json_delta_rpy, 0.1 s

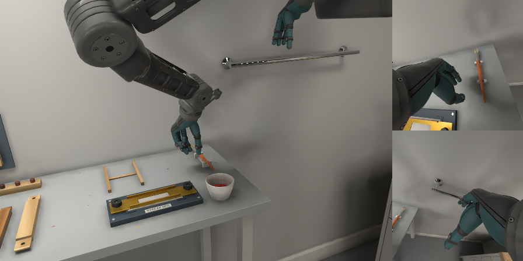R 408 -23 394, 6 12 -99, 97 -24 3, 96, tips 15 -12 123, 21 106 124, 4 106 125, -13 107 122. L 401 294 89, -11 -19 -97, -89 -42 18, 32, tips 15 -23 124, 24 -71 126, 7 -70 126, -10 -40 66. Camera -428 551 477, 89 -29 -35, -33 -94 -5

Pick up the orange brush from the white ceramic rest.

{"left": {"position": {"x": 7.5, "y": -3.7, "z": -2.1}, "rotation": {"roll": -0.5, "pitch": 0.7, "yaw": 5.5}}}
